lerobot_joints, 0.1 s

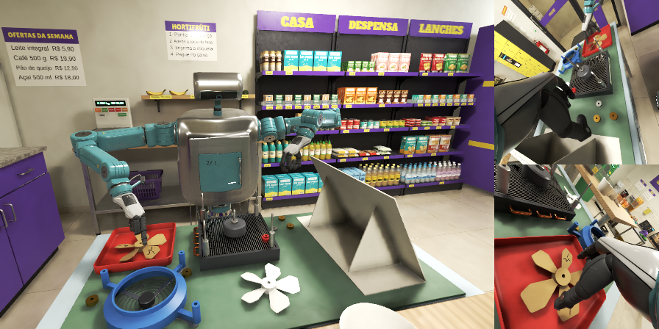R joints 94 79 -94 119 73 -44 15, 494 -310 846, 1 -1 -100, 86 51 1, 66, tips 16 -10 123, 15 100 126, 6 44 74. L joints 146 77 -120 129 109 -57 -6, 419 238 995, 0 -1 -100, -57 82 0, 25, tips 17 -19 107, 17 -74 107, 6 -43 74. Torso joints 211. Base. Camera 1264 -113 1291, -94 20 -28, 21 98 -1
{"right_j1.pos": 94.0, "right_j2.pos": 78.7, "right_j3.pos": -94.3, "right_j4.pos": 118.6, "right_j5.pos": 72.7, "right_j6.pos": -43.5, "right_j7.pos": 14.8, "right_grip.pos": 69, "right_thumb_x.pos": 15.6, "right_thumb_y.pos": -9.6, "right_thumb_z.pos": 123.3, "right_index_x.pos": 15.2, "right_index_y.pos": 99.7, "right_index_z.pos": 125.6, "right_middle_x.pos": 6.0, "right_middle_y.pos": 43.7, "right_middle_z.pos": 73.8, "left_j1.pos": 145.7, "left_j2.pos": 77.0, "left_j3.pos": -119.6, "left_j4.pos": 129.2, "left_j5.pos": 109.0, "left_j6.pos": -57.2, "left_j7.pos": -6.3, "left_grip.pos": 26, "left_thumb_x.pos": 16.5, "left_thumb_y.pos": -18.9, "left_thumb_z.pos": 106.5, "left_index_x.pos": 16.6, "left_index_y.pos": -74.2, "left_index_z.pos": 107.4, "left_middle_x.pos": 6.1, "left_middle_y.pos": -43.2, "left_middle_z.pos": 74.3, "t1.pos": 211.5, "forward.pos": 0.0, "left.pos": 0.0, "turn_left.pos": 0.0}

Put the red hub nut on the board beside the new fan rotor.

{"right_j1.pos": 98.3, "right_j2.pos": 79.5, "right_j3.pos": -90.2, "right_j4.pos": 120.8, "right_j5.pos": 76.7, "right_j6.pos": -50.6, "right_j7.pos": 11.3, "right_grip.pos": 50, "right_thumb_x.pos": 15.5, "right_thumb_y.pos": 6.3, "right_thumb_z.pos": 124.3, "right_index_x.pos": 15.2, "right_index_y.pos": 90.7, "right_index_z.pos": 125.6, "right_middle_x.pos": 6.1, "right_middle_y.pos": 43.7, "right_middle_z.pos": 73.5, "left_j1.pos": 145.7, "left_j2.pos": 77.0, "left_j3.pos": -119.6, "left_j4.pos": 129.1, "left_j5.pos": 109.0, "left_j6.pos": -57.2, "left_j7.pos": -6.3, "left_grip.pos": 26, "left_thumb_x.pos": 16.7, "left_thumb_y.pos": -18.3, "left_thumb_z.pos": 106.6, "left_index_x.pos": 16.9, "left_index_y.pos": -74.5, "left_index_z.pos": 107.3, "left_middle_x.pos": 6.1, "left_middle_y.pos": -43.3, "left_middle_z.pos": 73.6, "t1.pos": 211.6, "forward.pos": 0.0, "left.pos": 0.1, "turn_left.pos": 0.0}
